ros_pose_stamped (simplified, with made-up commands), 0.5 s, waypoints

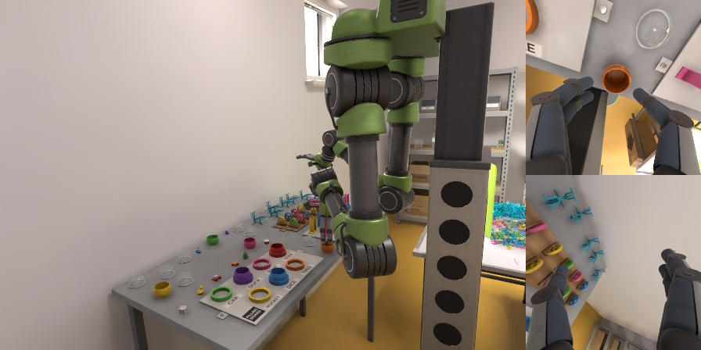R 516 -355 223, 86 -27 -43, 42 -13 90, 126, tips 0 -75 146, 12 74 147, -12 74 147. L 274 -48 62, 0 0 -100, 26 -97 0, 56, tips 0 37 145, 12 -36 146, -12 -36 147. Base. Camera -166 953 532, 57 -80 -21, -82 -57 -6
right_pose: {position: {x: 0.5156, y: -0.3554, z: 0.2234}, orientation: {x: 0.681, y: 0.504, z: 0.315, w: 0.429}}
right_gripper: {position: 0.1261}
right_thumb: {thumb_x: 0.0000, thumb_y: -0.0748, thumb_z: 0.1456}
right_index: {index_x: 0.0115, index_y: 0.0737, index_z: 0.1467}
right_middle: {middle_x: -0.0115, middle_y: 0.0737, middle_z: 0.1467}
left_pose: {position: {x: 0.2736, y: -0.0484, z: 0.0615}, orientation: {x: -0.992, y: -0.130, z: -0.001, w: 0.001}}
left_gripper: {position: 0.0557}
left_thumb: {thumb_x: 0.0000, thumb_y: 0.0370, thumb_z: 0.1451}
left_index: {index_x: 0.0115, index_y: -0.0356, index_z: 0.1465}
left_middle: {middle_x: -0.0115, middle_y: -0.0359, middle_z: 0.1467}
base: {forward: 0.0000, left: 0.0000, turn_left: 0.000}

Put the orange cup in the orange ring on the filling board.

right_pose: {position: {x: 0.5159, y: -0.3550, z: 0.2237}, orientation: {x: 0.682, y: 0.505, z: 0.314, w: 0.426}}
right_index: {index_x: 0.0115, index_y: 0.0736, index_z: 0.1468}
right_middle: {middle_x: -0.0115, middle_y: 0.0736, middle_z: 0.1468}
left_pose: {position: {x: 0.2752, y: -0.0490, z: 0.0553}, orientation: {x: -0.991, y: -0.136, z: 0.001, w: 0.000}}
left_gripper: {position: 0.0565}
left_thumb: {thumb_x: 0.0000, thumb_y: 0.0368, thumb_z: 0.1452}
left_index: {index_x: 0.0115, index_y: -0.0364, index_z: 0.1465}
left_middle: {middle_x: -0.0115, middle_y: -0.0366, middle_z: 0.1467}
base: {forward: 0.0000, left: -0.0003, turn_left: 0.000}
